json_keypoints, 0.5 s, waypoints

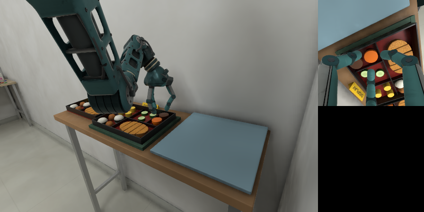R 436 131 90, -7 -1 -100, -60 80 3, 47, tips 0 -31 152, 28 16 153, -27 16 152. Base. Camera -25 -260 345, 71 60 -38, 61 -78 -9
{"arm": {"points": [444.3, 132.7, 209.7, 456.0, 104.9, 88.9, 415.7, 158.0, 91.2], "thumb": [0.0, -31.4, 152.4], "index": [27.7, 16.0, 152.8], "middle": [-27.4, 15.8, 152.4]}, "base": [0.0, 0.0, 0.000]}

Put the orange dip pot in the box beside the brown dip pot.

{"arm": {"points": [398.2, 18.8, 269.0, 419.4, -5.5, 148.6, 373.0, 42.5, 149.3], "thumb": [0.0, -31.5, 152.3], "index": [27.9, 15.9, 152.8], "middle": [-27.6, 15.8, 152.4]}, "base": [-0.1, 0.0, 0.000]}
